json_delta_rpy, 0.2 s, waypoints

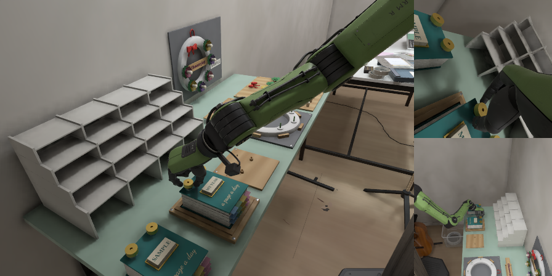R 431 -539 80, -20 -23 -95, 71 -70 2, 13, tips 15 26 125, 15 67 126, 6 43 74, -10 40 66. Base. Camera 719 -131 518, -56 -64 -53, -73 68 -5

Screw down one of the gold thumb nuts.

{"arm": {"position": {"x": -0.2, "y": -0.2, "z": 0.0}, "grip": 0.00, "thumb": {"thumb_x": 0.5, "thumb_y": 3.7, "thumb_z": 0.0}, "index": {"index_x": 0.0, "index_y": -5.9, "index_z": -0.4}, "middle": {"middle_x": 0.0, "middle_y": 0.1, "middle_z": 0.2}, "ring": {"ring_x": 0.0, "ring_y": 0.0, "ring_z": 0.1}}}
